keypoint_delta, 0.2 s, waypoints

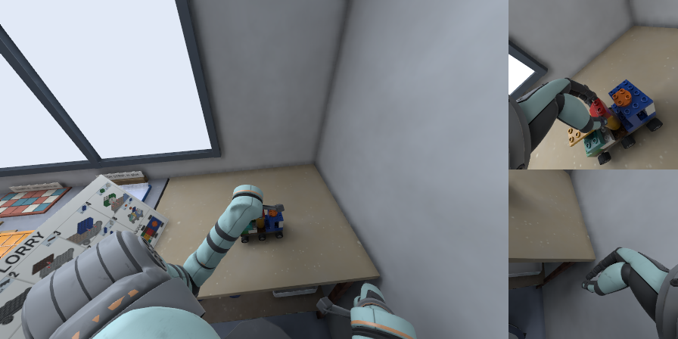R 221 522 111, 0 100 0, 70 0 71, 0, tips 13 31 105, 14 47 106, 5 36 62. L -7 496 376, 16 99 2, 12 0 -99, 26, tips 13 -20 104, 20 -58 105, 6 -58 105. Base. Head 40 35. Camera 622, -3 63 78, 100 5 0

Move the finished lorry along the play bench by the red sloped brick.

R500500500t500499500i500500500m500500500 L496499533499499516502499485t503472490i497515495m499514494 B500500500
